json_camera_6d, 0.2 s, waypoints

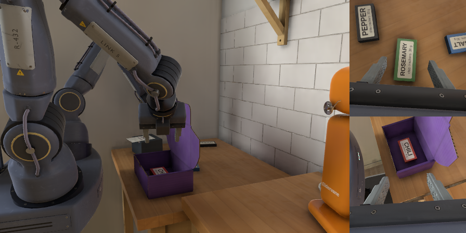R -35 56 705, -4 61 79, 100 -3 8, 70. L 6 85 1244, 60 80 3, -19 18 -96, 77. Base. Camera 403, -1 -98 -19
{"right": {"position": [-0.035, 0.056, 0.705], "rotation": [-0.071, -0.794, 0.604, 0.997, -0.030, 0.077], "gripper": 0.070}, "left": {"position": [0.006, 0.085, 1.244], "rotation": [0.775, -0.574, -0.263, -0.192, 0.182, -0.964], "gripper": 0.077}, "base": [0.000, 0.000, 0.000]}

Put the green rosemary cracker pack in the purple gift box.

{"right": {"position": [-0.035, 0.056, 0.705], "rotation": [-0.070, -0.794, 0.604, 0.997, -0.030, 0.077], "gripper": 0.070}, "left": {"position": [0.010, 0.088, 1.244], "rotation": [0.775, -0.574, -0.263, -0.192, 0.183, -0.964], "gripper": 0.077}, "base": [0.000, 0.000, 0.000]}
